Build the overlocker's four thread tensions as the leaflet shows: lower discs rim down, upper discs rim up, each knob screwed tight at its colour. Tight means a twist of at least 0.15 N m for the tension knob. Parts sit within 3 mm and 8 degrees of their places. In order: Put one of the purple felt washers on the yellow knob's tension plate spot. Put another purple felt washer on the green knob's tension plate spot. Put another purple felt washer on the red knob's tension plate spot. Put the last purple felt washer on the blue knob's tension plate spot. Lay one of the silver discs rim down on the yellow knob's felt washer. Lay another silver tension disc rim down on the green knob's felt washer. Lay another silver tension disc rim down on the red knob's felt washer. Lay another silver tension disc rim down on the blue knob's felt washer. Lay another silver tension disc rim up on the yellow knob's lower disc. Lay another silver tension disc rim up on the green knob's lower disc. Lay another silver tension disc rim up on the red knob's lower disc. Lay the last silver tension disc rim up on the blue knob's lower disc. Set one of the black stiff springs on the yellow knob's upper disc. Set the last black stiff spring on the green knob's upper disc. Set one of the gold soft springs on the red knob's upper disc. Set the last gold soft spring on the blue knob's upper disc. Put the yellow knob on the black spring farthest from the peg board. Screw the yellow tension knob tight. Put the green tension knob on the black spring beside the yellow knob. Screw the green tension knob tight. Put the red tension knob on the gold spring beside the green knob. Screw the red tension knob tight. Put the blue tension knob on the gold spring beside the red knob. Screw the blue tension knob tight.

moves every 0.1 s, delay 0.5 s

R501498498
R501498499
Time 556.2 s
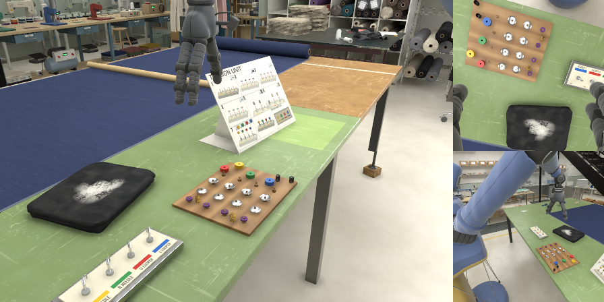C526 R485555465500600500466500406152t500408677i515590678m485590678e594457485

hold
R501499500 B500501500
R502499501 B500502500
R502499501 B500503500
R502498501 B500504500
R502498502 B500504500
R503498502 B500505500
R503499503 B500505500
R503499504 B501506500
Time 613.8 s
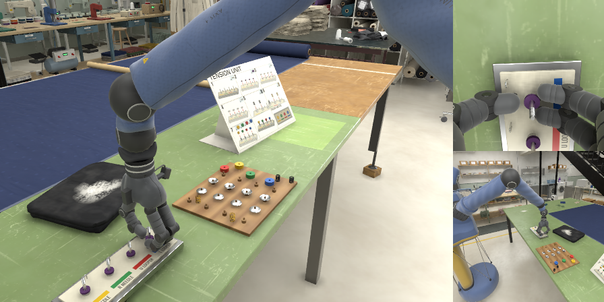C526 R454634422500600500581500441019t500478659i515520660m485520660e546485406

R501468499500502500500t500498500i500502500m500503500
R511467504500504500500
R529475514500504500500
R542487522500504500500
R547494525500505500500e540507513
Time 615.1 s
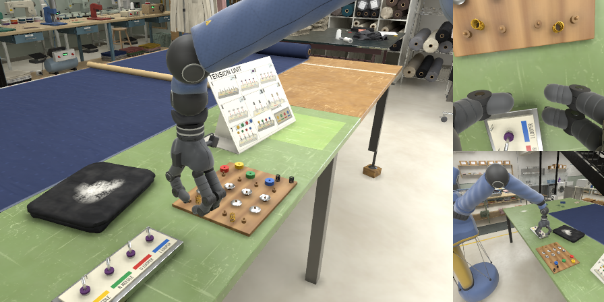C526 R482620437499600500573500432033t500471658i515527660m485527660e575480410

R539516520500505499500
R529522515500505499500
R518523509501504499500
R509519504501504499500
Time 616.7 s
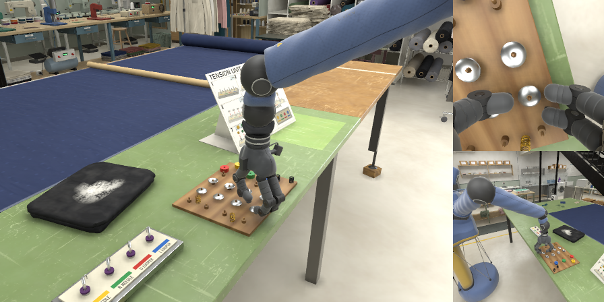C526 R517634457500600500559500419033t500471658i515527660m485527660e606494417

Ri500495500m500495500
Rt500506500i500495500m500495500
Ri500495500m500495500
Rt500502500i500495500m500495500
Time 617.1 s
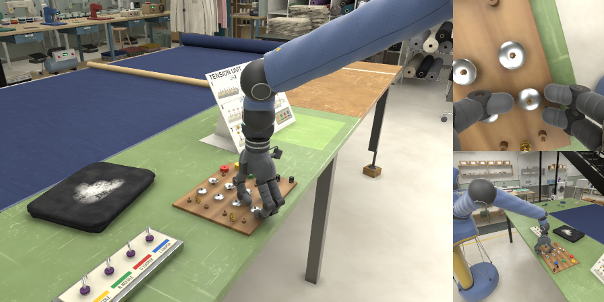C526 R517637457500600500559500419033t500471658i515527660m485527660e606495418

Rt500502500i500495500m500495500
Rt500503500i500495500m500495500
Rt500503500i500495500m500495500
Rt500499500i500495500m500495500
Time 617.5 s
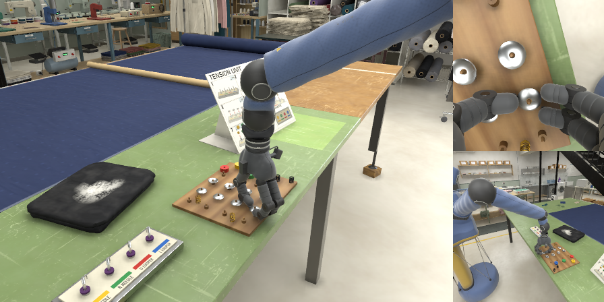C526 R517636457500600500559500419023t500477658i515522660m485523660e606495418

Ri500495500m500495500
Ri500494499m500494499
Ri500494499m500494499
Ri500494499m500494499
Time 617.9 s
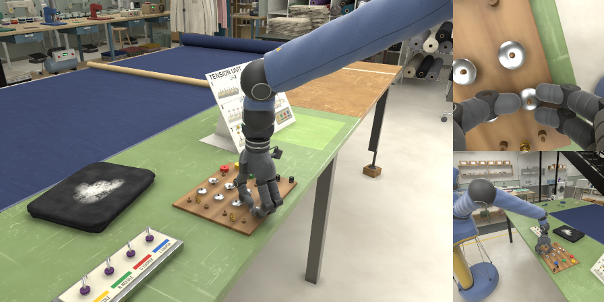C526 R517636457500600500559500419015t500480659i515517660m485517660e606495418

Ri500499499m500494499
Rt500504499i500498499m500498499
Rt500506498i500497498m500497498
Rm500497497
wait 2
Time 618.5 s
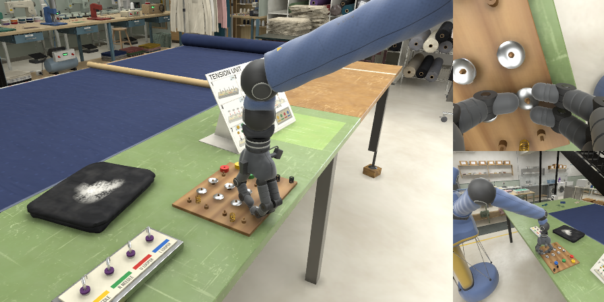C526 R517636457500600500559500419013t500477659i515513661m485513661e606495418

hold
hold
hold
R500495499
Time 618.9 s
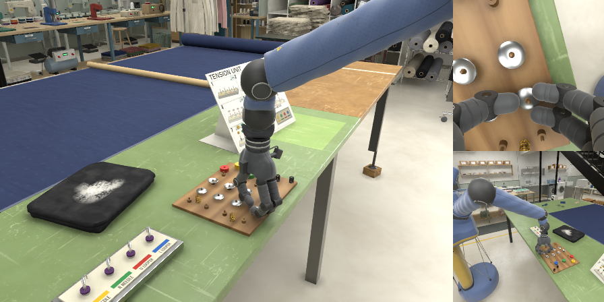C526 R517636457500600500559500419013t500478659i515513661m485513661e606495418

R500489499
R498477497500499500500
R495468494500497500500
R484465485500496500500
R474469476500496500500
R466481469500496499500
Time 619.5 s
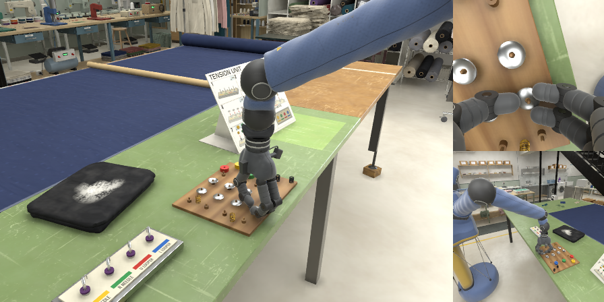C526 R517636457500600500559500419013t500479659i515514661m485513661e606495417

R462492466500496499500
R460498464499495500500
R461498464499495501500
R461498464500495501500
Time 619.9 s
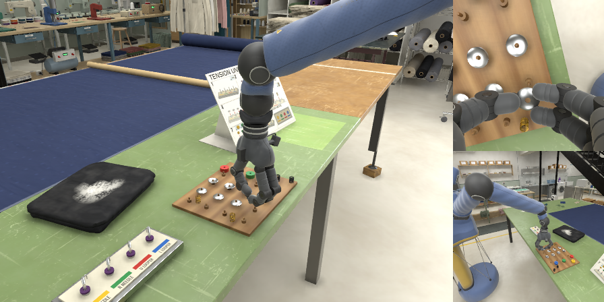C526 R514625454499600500562501421013t500479659i515513661m485513661e605488415

R460498464500495501500
R460498464500495501500
R460498464499495501500
R460498464499495501500
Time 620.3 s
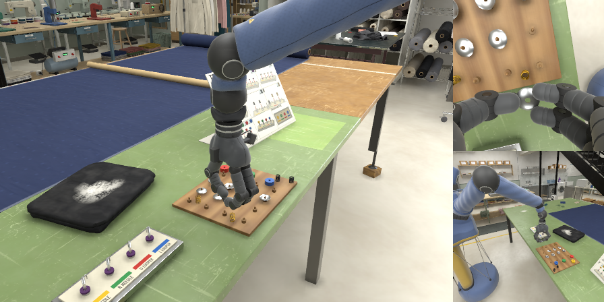C526 R498620441501600501567500426013t500479659i515513661m485513661e592482412

R461498465500495501500
R461498465500495501500
R461498464499495501500
R460498463499495501500e463509494
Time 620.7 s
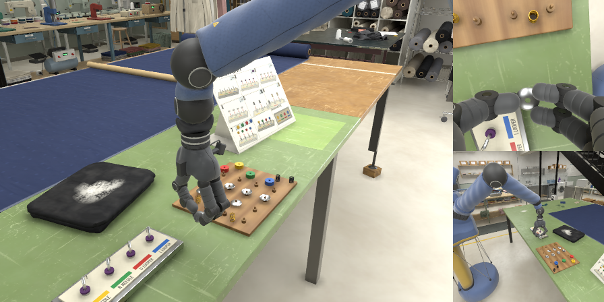C526 R481620425501600501572500431013t500479659i515513661m485513661e576479410

R460498464500495501500e465515497
R460499465500495501500e463512493
R462500466500495500500e463513493
R465501468500495500500e467518496
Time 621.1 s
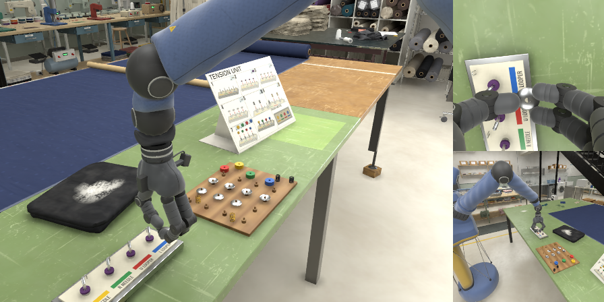C526 R464620410501600501577500436012t500479659i515513661m485513661e559476404

R470502473500496501500e472515495
R479503481499496501500
R487503487499497501500
R495502492500498501500
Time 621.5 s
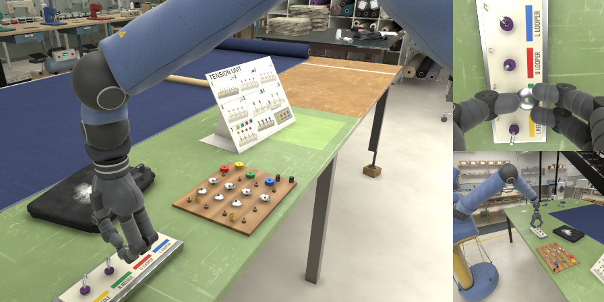C526 R447620395500600501582500442012t500479659i515513661m485513661e543478400

R499500497
R500498499
hold
hold
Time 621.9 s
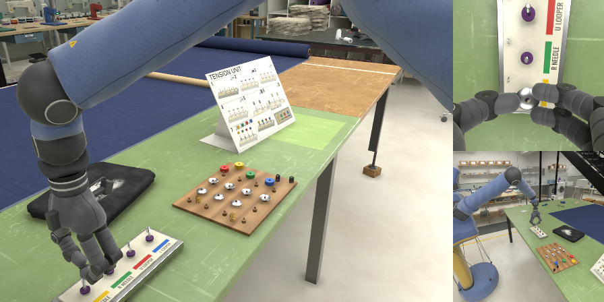C526 R434622384501600500585500448012t500479659i515513661m485513661e531482397

hold
hold
R501499499
R501500499
R501502498
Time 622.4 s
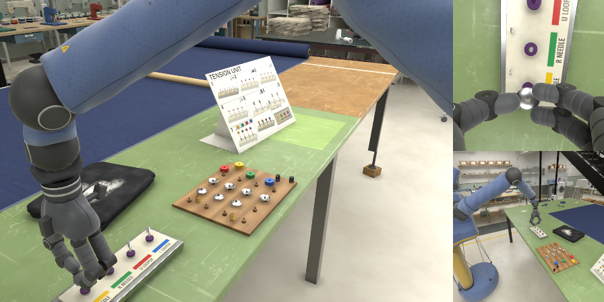C526 R432623382500600500586500449012t500479659i515513661m485513661e529483396

R501503498
R501503499
R501503499
R501503499
R501503498
R500504498
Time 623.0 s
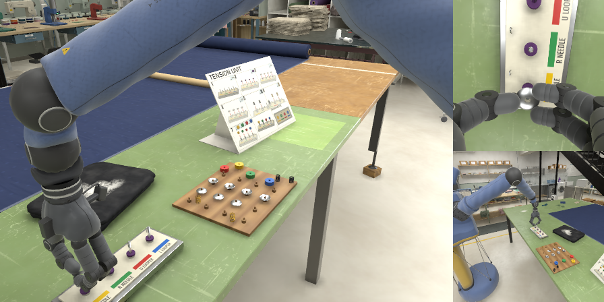C526 R432624382500600500586500449012t500479659i515513661m485513661e529483396

R500504499
R501504499
R501504499
R501504499
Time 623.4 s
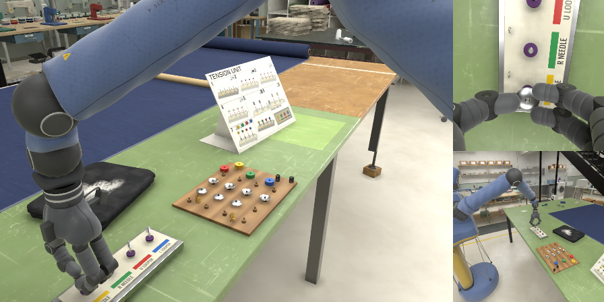C526 R432626382500600500586500449012t500479659i515513661m485513661e528484396

R500503499
R500503499
R501503499
R501504499
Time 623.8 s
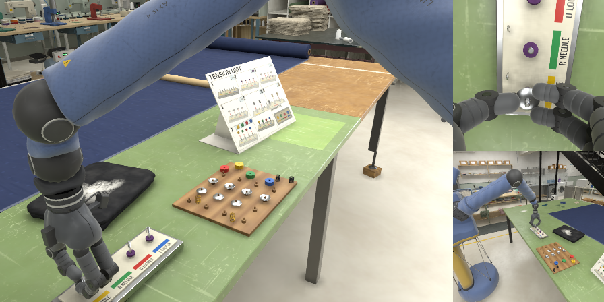C526 R433628382500600500586500449012t500479659i515513661m485513661e527485397

R501503498
R501502498
hold
hold
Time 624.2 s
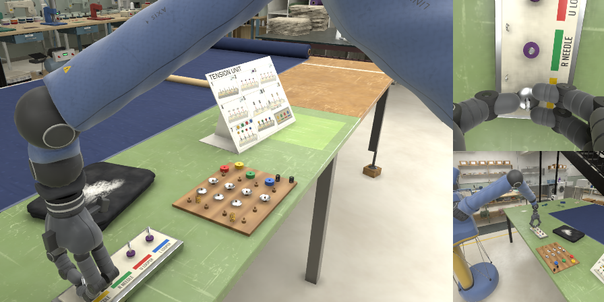C526 R432631382500600500586500449012t500479659i515513661m485513661e526486397

hold
R500499499i500496498
Rt500503498i500499498m500499499
Rt500498500i500506499m500506500
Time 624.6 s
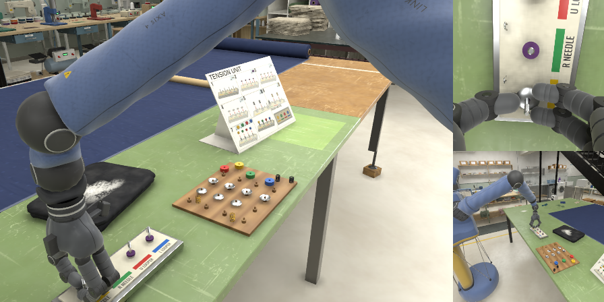C526 R432632382500600500586500449012t500479659i515513661m485513661e526487397

R501499499t500494499i500513499m500513499
Rt500492500i500513500m500513500
Ri500510500m500510500
hold
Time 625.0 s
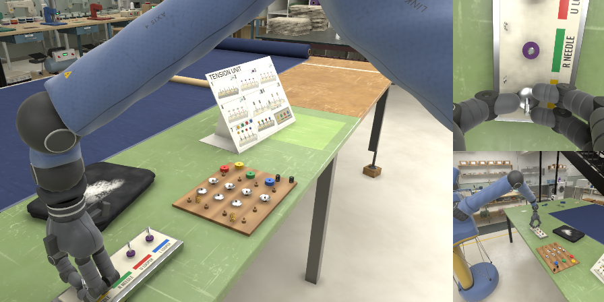C526 R432632382500600500586500449012t500479659i515513661m485513661e526487397

hold
hold
hold
Rt500501500i500499500
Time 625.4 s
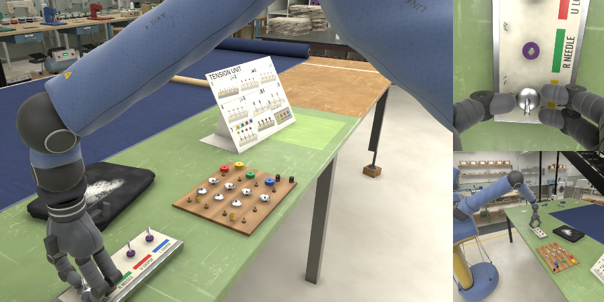C526 R432633382500600500586500449029t500473659i515525660m485524660e526487397

R500494499
R501488499
R502478500500498500500
R505468503500496500500
R514470514500495500500e520489505
R527482527500495500500e529496513
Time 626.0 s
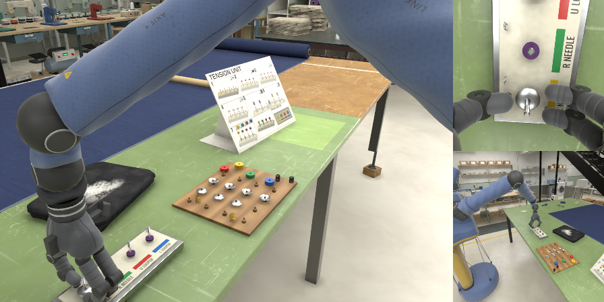C526 R432632382500600500586500449034t500471659i515527660m485527660e526487397

R535493537500494499500e534501516
R536496539500494499500
R535498538500493500500
R535498537500493500500
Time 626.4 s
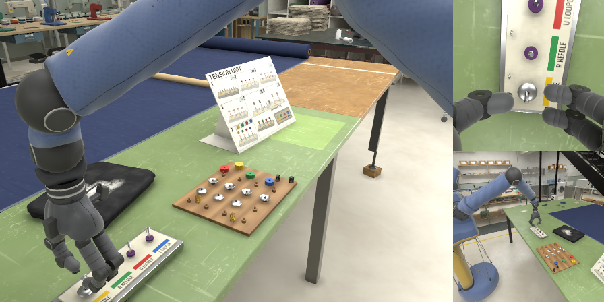C526 R434622384499600500588501453033t500472659i515527660m485528660e529482396

R537498539501493499500
R537498539501493499500e531505512
R536498538501492500500e531507512
R536499538501492500500e530507510
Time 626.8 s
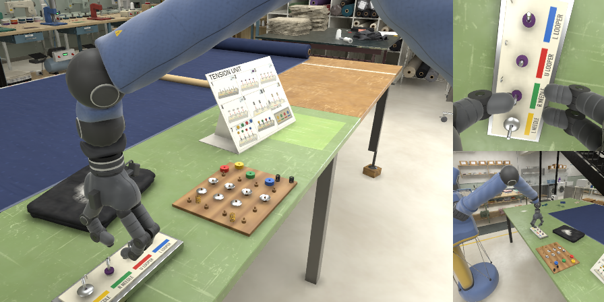C526 R448620400500600500592500461033t500472659i515527660m485528660e544481403

R537498539501493499500
R536498539500493499500
R536498539500492499500
R536498538501492500500
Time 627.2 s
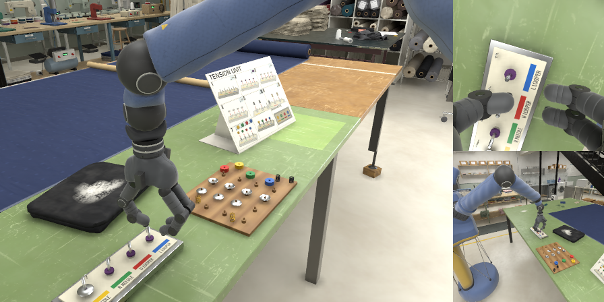C526 R463620417500600500596500471033t500472659i515527660m485528660e560481408

R536499538501493500500
R536500537501493499500
R535505537501493499500e517511506
R534510536501494500500
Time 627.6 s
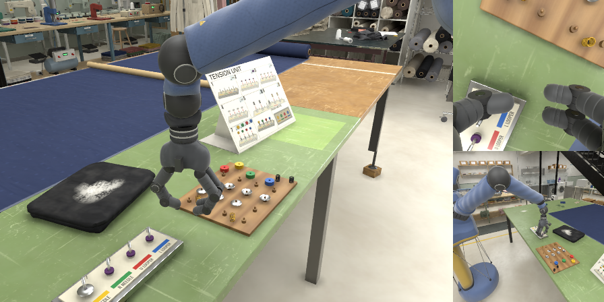C526 R478620434500600499598500482033t500472659i515527660m485528660e574483412

R529518530501494500500
R521522522501494499500
R513522513501494499500
R506518505501495500500
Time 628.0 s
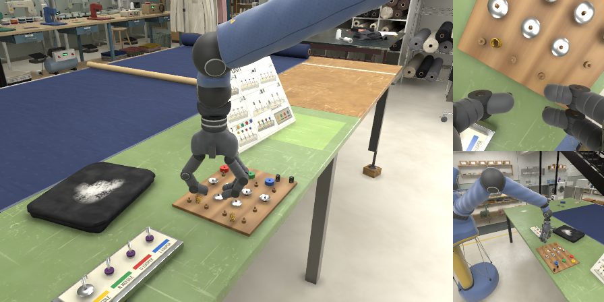C526 R493620451500600500600500494033t500472659i515527660m485528660e585485413

R503510500501496500500
hold
R500498498
hold
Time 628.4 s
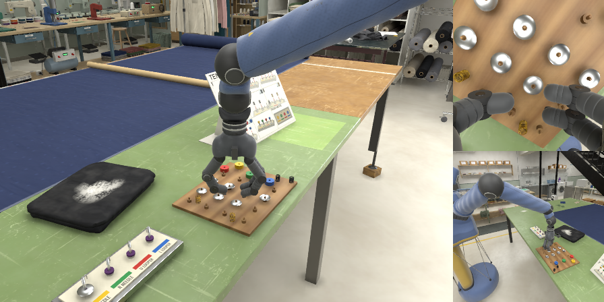C526 R504629464500600500600500503033t500472659i515527660m485528660e591490416

hold
hold
R500502499
R500505498
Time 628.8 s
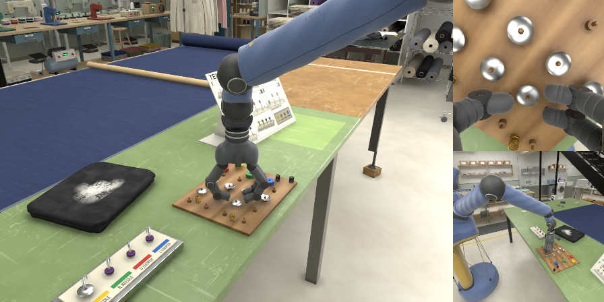C526 R505633465500600500600500508033t500472659i515527660m485528660e590492417

R500506498
R501504498
R501501499
hold
Rt500504500i500496500m500496500
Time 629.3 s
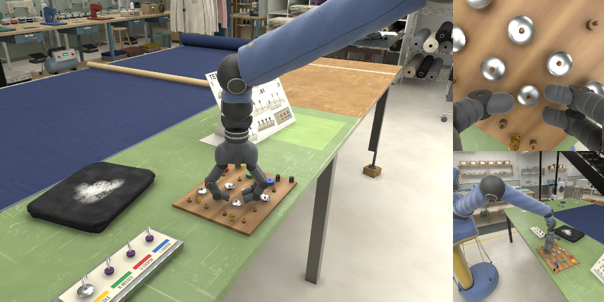C526 R505634465500600500600500507033t500472659i515527660m485528660e590492417

Rt500505500i500495500m500495500
Rm500495500
Rt500503500i500495500m500495500
Rt500502500i500495500m500495500
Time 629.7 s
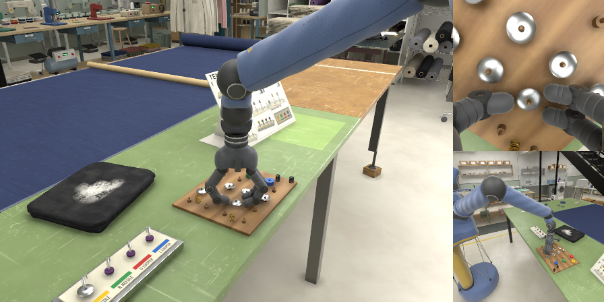C526 R505637465500600500600500507033t500472659i515527660m485528660e589493418

Rt500503500i500495500m500495500
Rt500503500i500495500m500495500
Rt500504500i500495500m500495500
Rt500499500i500495500m500495500
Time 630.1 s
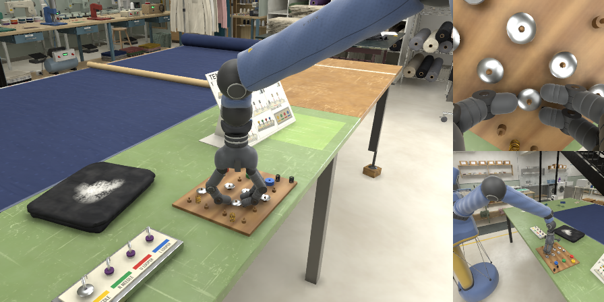C526 R505637465500600500600500507024t500476659i515522660m485523660e589493418

Ri500495500m500495500
Ri500494500m500494500
Ri500494500m500494500
Ri500494499m500494499
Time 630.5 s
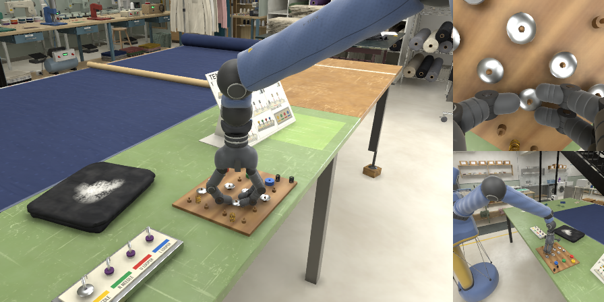C526 R505637465500600500600500507016t500479659i515517660m485518660e589493418

Ri500494499m500493499
Rt500505499i500497498m500497498
Rt500506497i500497497m500497497
hold
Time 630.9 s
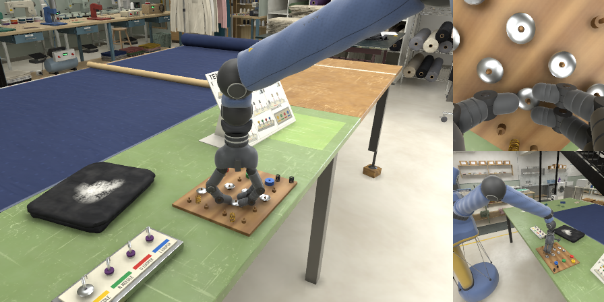C526 R505636465500600500600500507014t500477659i515513661m485514661e589493418

Rt500505498
hold
hold
hold
hold
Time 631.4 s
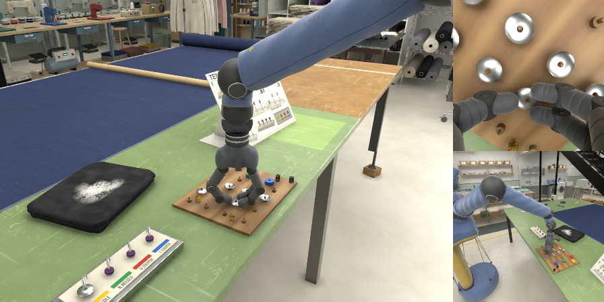C526 R505636465500600500600500507013t500477659i515512661m485513661e589493418

R500494498
R499488498500501500500
R498476497500503500500
R494466493500505500500
R485464482500507500500
R474469471500507500500
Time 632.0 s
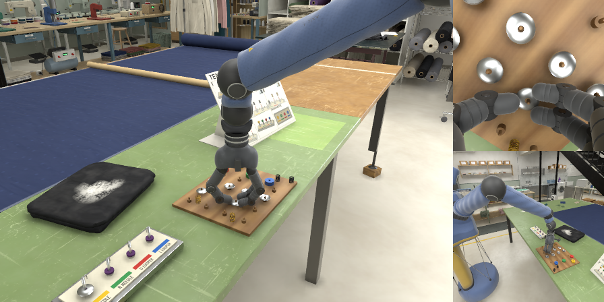C526 R505636465500600500600500507013t500478659i515513661m485513661e589493418

R466481463500507500500
R463492460500508500500
R463498459499508500500e471502500
R461498459499509500500e470502499
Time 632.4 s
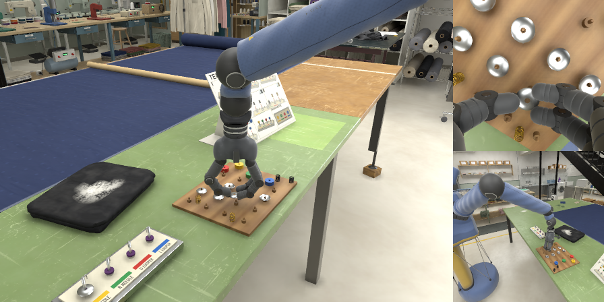C526 R504628464500600500600500503013t500478659i515513661m485513661e591489416

R462498459499509500500e468502498
R462498459500509501500
R463498459500509501500
R463498458500509501500
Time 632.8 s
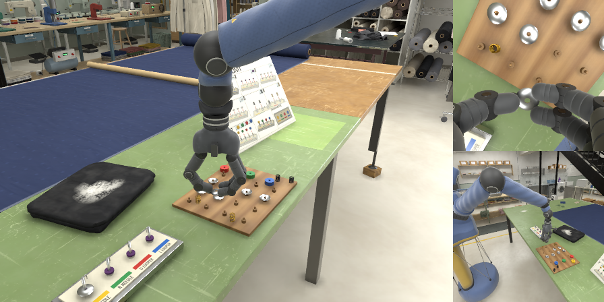C526 R491620449500600501600500492013t500478659i515513661m485513661e584484413

R461498459499509501500
R461499459499508500500
R463499459500508500500
R464499460500508501500e465506492
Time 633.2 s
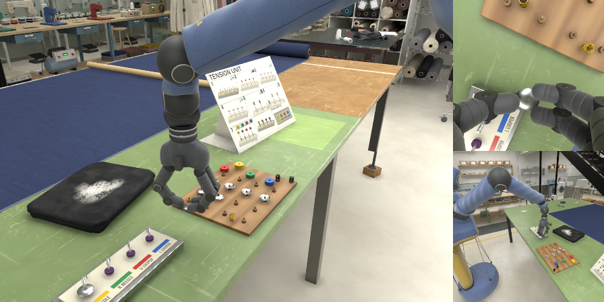C526 R474620432501600501598500479013t500478659i515513661m485513661e571483411

R467500464500508501500
R472502470499507501500
R479503477499507501500
R487503485500506501500
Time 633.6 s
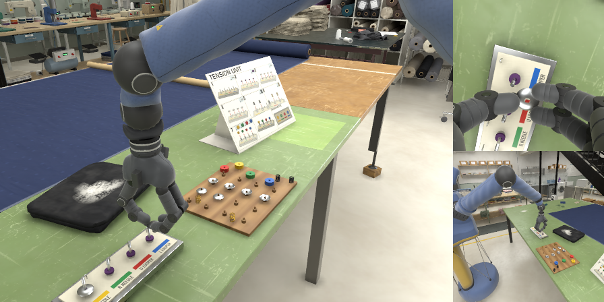C526 R458620415501600500594499466013t500478659i515513661m485513661e555481407

R494502492
R499500496
hold
hold
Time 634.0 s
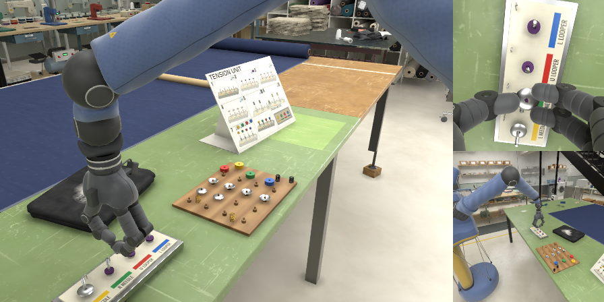C526 R443621399501600500590500456012t500478659i515513661m485513660e541482402

hold
R501499499
R502501499
R502502498
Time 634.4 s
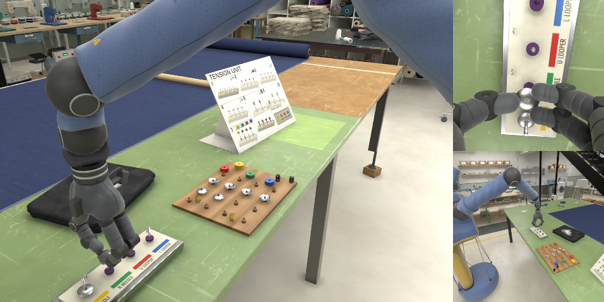C526 R440622395500600500587500451012t500478659i515513661m485513660e537483401

R502503498
R501503499
R501503499
R501502499
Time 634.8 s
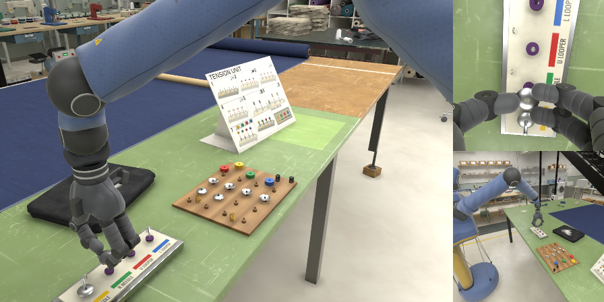C526 R440623395500600500587500451012t500478659i515513661m485513660e538483401

R501503499
R501504499
R500504498
R500504499
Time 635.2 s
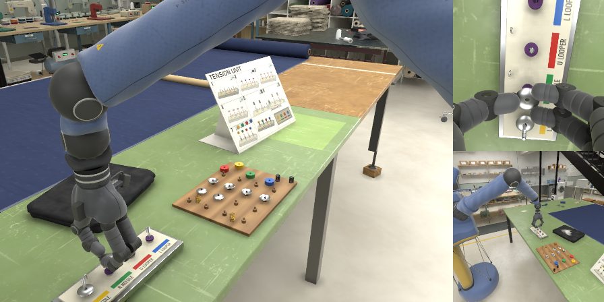C526 R440625395500600500587500451012t500478659i515513661m485513660e537484401

R501504499
R501503499
R501503499i500497499m500497499
R500504499
